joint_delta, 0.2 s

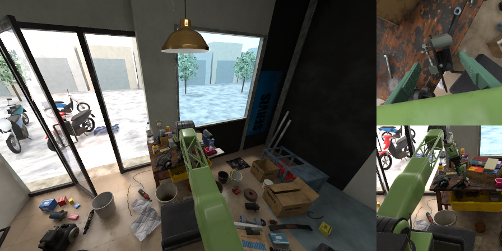R joints 8 70 64 -20 34 57, 1124 -198 117, 19 -22 -96, -76 -65 0, 92. Torso joints 816. Base. Camera 25 161 1019, 84 -34 -43, -37 -93 0

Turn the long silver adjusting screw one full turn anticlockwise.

R505506478509513485500 B500500500
